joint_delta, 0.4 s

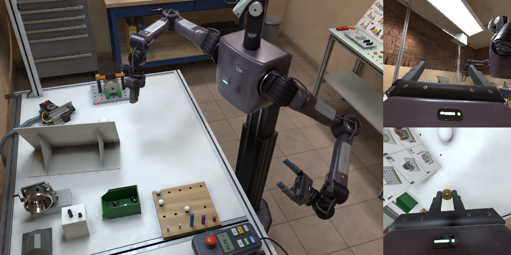R joints 126 84 -124 117 -73 3 4, 441 -352 229, 24 14 -96, -85 -45 -28, 25. L joints 121 140 -134 95 -40 102 -147, 250 444 319, 45 -69 57, -84 -55 0, 110. Torso joints 863. Base. Camera 1052 953 1282, -45 -61 -65, -82 57 3

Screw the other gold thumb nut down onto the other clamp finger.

R469517512331482469070490 L499500500500500501500500 B500500500
